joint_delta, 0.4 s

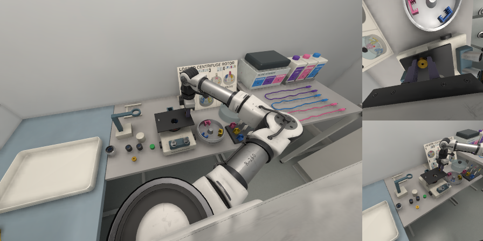R joints 76 92 -89 105 -88 90 126, 694 -198 926, 0 1 -100, -99 14 0, 24. Torso joints 656. Base. Head -17 50. Camera 243 -23 1443, 61 -19 -77, -30 -95 0

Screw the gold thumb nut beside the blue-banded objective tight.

R499498497497501500899477 T503 B500500500 E501500
